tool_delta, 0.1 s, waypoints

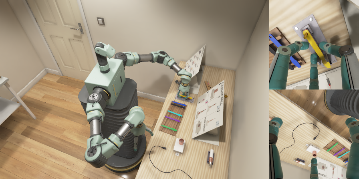R -51 1035 561, 0 100 0, 30 0 95, 142, tips 0 -82 147, 71 41 147, -71 41 147. L 333 1266 1072, 0 100 0, 38 0 93, 27, tips 0 22 146, 18 -11 147, -18 -11 146. Base. Camera 2101, -6 73 68, 100 8 0

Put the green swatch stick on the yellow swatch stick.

L500501486499500501501t500500500i500499500m500500500 B499500500
